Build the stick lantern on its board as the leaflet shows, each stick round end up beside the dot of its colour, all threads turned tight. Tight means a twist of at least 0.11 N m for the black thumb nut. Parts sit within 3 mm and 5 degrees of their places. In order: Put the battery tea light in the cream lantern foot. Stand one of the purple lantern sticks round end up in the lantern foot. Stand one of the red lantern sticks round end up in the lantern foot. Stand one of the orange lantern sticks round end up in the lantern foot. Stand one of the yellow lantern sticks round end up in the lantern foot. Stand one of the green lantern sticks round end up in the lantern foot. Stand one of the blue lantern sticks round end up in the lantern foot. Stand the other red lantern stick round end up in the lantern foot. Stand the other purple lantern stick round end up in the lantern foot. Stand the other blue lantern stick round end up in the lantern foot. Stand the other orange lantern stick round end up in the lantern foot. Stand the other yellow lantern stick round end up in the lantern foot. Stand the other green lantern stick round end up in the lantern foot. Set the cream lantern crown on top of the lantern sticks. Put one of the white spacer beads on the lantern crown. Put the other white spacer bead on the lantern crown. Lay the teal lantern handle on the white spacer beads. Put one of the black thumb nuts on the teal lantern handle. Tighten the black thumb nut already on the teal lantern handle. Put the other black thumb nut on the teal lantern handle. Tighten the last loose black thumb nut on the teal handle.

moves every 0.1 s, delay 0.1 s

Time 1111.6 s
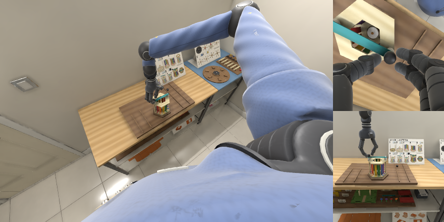C555 R473667395499600501458500409025t500475676i515523678m485523678e575545393 E480555

R498499499500453500500
R498499498501452500500e494490500
R498499497501452500500
R498498498500453500500
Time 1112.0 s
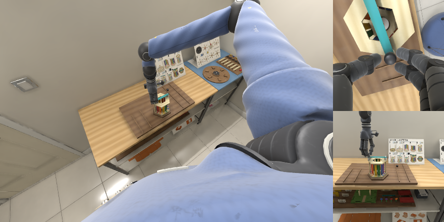C555 R472667395499600501529501404025t500475676i515523678m485523678e573540393 E480555

R499498498500453500500e496489500
R498498498500453500500
R499498498500453500500
R499499497500452500500e495490499
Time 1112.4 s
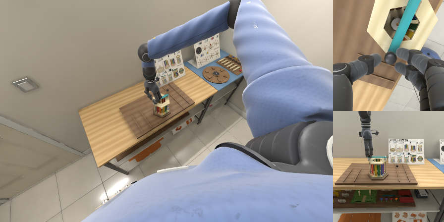C555 R472668395499600501585501447025t500475676i515523678m485523678e570536393 E480555

R499498497501451500500
R499498497500451500500
R500498497500451499500e493486499
R500499497500451500500
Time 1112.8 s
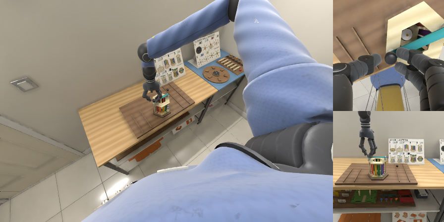C555 R472667394499600501598501519025t500475676i515523678m485523678e568530393 E480555

R500499498500451500500
R501499498500451500500
R501500498500452500500e493487498
R500500498500464500500t500504500i500495500m500495500
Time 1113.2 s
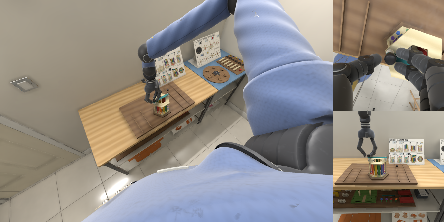C555 R472667394499600501559500581025t500475676i515523678m485523678e565524392 E480555

R500499498500483500500
Rt500504500i500495500
Rt500504500i500495500m500495500
Rt500504501i500499500m500500499
